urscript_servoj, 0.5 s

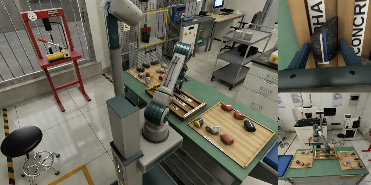R joints -21 44 12 95 -13 43 -52, 543 268 51, 1 0 -100, -100 -1 -1, 60. Torso joints 557. Base. Camera -386 -467 886, 46 65 -60, 81 -59 -1
servoj([-0.3584, 0.7657, 0.2127, 1.6502, -0.2225, 0.7443, -0.9057])
rq_move(116)
set_torso([0.557])
set_base([0.000, 0.000, 0.0000])

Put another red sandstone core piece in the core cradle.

servoj([-0.2967, 0.6806, 0.2248, 1.6648, -0.1986, 0.8127, -0.9384])
set_base([0.000, 0.000, -0.0001])
